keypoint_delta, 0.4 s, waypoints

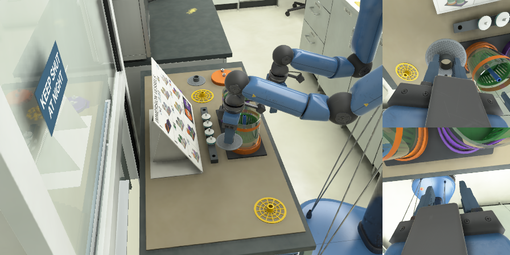R 273 913 1210, -11 99 0, -18 -2 98, 54. L 89 861 971, -8 100 2, 26 0 96, 30. Base. Camera 1026, -3 64 77, 100 5 0

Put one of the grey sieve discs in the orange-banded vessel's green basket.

R500500500500499500500499500 L533454567498500473509500531 B500500500
